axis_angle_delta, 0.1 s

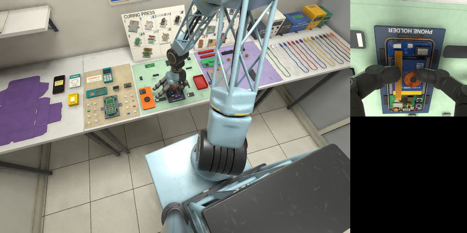R 553 -57 36, 1 6 -100, 13 99 6, 22, tips 0 -23 158, 30 121 161, 0 21 161, -30 125 157. Base. Camera -2 178 831, 42 -18 -89, -39 -92 0

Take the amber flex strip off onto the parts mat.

position: -2.3 -1.2 0.0; rotation: -0.17 0.98 0.08 0.4; thumb: 0.0 0.1 0.0; index: 0.0 0.4 -0.4; middle: 0.0 -0.1 0.0; ring: 0.0 -0.1 0.0
base: 0.0 0.0 0.0
